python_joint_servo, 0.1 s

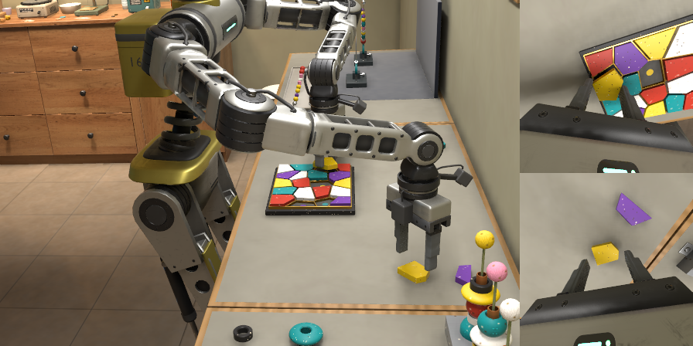R joints 74 50 -88 73 -97 76 -18, 513 -344 45, 0 0 -100, 67 -75 0, 64. L joints 80 29 -106 123 -109 77 -107, 301 71 51, 0 0 -100, -40 -92 0, 48. Torso joints 447. Base. Camera 504 -1385 661, -22 89 -40, 97 22 -7
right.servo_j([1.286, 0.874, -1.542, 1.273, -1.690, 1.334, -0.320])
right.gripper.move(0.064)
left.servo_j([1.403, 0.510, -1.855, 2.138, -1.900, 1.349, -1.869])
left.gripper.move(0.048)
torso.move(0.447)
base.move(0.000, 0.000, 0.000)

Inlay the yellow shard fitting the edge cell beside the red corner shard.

right.servo_j([1.275, 0.864, -1.545, 1.256, -1.694, 1.320, -0.325])
left.servo_j([1.399, 0.509, -1.857, 2.132, -1.903, 1.345, -1.874])
left.gripper.move(0.040)
